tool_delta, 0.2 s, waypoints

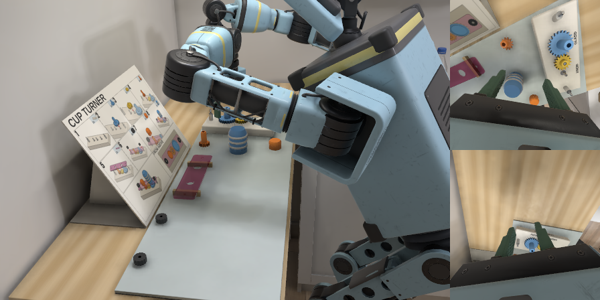R -46 432 1452, 0 100 0, 97 0 24, 40. L -13 480 1213, -2 100 1, 72 0 69, 78. Base. Camera 1452, -2 45 89, 100 5 0

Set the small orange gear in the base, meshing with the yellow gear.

R450477512500499504500 L476442505500499526500 B500500500
